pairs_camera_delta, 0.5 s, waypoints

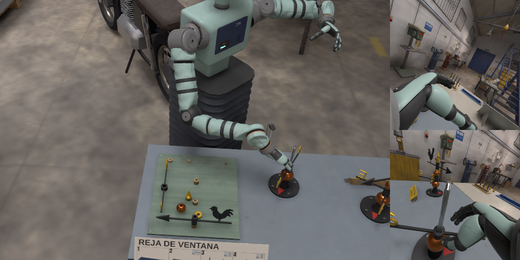R 369 142 1654, 38 44 81, 60 56 -58, 37, tips 13 14 104, 20 64 106, 6 65 105. L 500 -338 1563, -62 71 -34, -76 -45 47, 81, tips 13 10 103, 18 -89 104, 3 -89 105. Base. Camera 2124, 4 -73 -68

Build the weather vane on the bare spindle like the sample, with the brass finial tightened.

R: position x=-180 y=-2 z=+3 rotation rx=-0.9 ry=+23.0 rz=+21.4 grip=+1 thumb thumb_x=+0 thumb_y=+0 thumb_z=+0 index index_x=+0 index_y=+0 index_z=+0 middle middle_x=+0 middle_y=+0 middle_z=+0 | L: position x=-1 y=+0 z=+0 rotation rx=+0.0 ry=+0.1 rz=-0.1 | base forward=+0 left=+0 turn_left=+0.0
